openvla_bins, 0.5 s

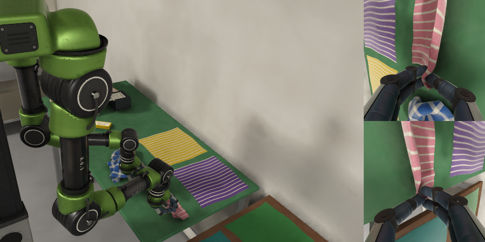R -43 352 1326, 38 56 74, 71 -69 15, 0, tips 0 -7 145, 12 3 147, -12 2 146. L -175 250 1472, 38 56 73, -71 69 -15, 0, tips 0 9 145, 12 -2 145, -12 -4 146. Base. Camera 1071, 9 -85 -52

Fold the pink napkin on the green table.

104 153 123 129 130 125 0 128 128 128 128 128 128 128 128 128 104 153 123 130 129 125 0 128 128 128 128 128 128 128 128 128 128 128 128
